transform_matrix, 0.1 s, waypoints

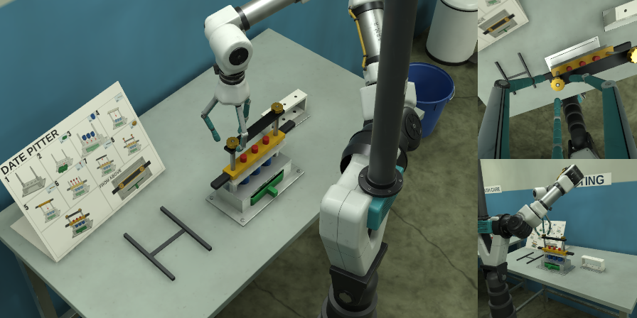R 421 -122 261, 0 0 -100, -89 -45 0, 59, tips 0 -37 200, 31 18 200, -31 18 200. Base. Camera -212 915 1503, 35 -58 -74, -86 -51 0
matrix: 0.446 -0.895 0.002 0.421 -0.895 -0.446 0.002 -0.122 -0.001 -0.003 -1.000 0.261; gripper: 0.059; thumb: 0.000 -0.037 0.200; index: 0.031 0.018 0.200; middle: -0.031 0.018 0.200
base: 0.000 0.000 0.000

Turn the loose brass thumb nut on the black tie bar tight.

matrix: 0.446 -0.895 0.001 0.384 -0.895 -0.446 0.001 -0.113 -0.001 -0.002 -1.000 0.308; gripper: 0.069; thumb: 0.000 -0.041 0.200; index: 0.036 0.020 0.200; middle: -0.036 0.020 0.200
